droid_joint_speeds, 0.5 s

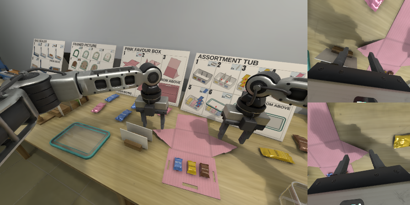R joints 97 42 -100 92 -83 82 -129, 485 -187 54, 0 6 -100, -3 -100 -6, 60. L joints 90 27 -89 85 91 -88 57, 493 95 54, 0 -6 -100, -3 -100 6, 60. Torso joints 289. Base. Camera 127 18 402, 82 17 -55, 21 -98 0

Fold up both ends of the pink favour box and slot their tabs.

[-0.02, 0.07, -0.01, 0.06, -0.03, -0.03, 0.04, 0.45, -0.03, -0.06, 0.00, -0.04, -0.02, 0.02, -0.04, 0.45, 0.000, 0.000, 0.000, 0.000]
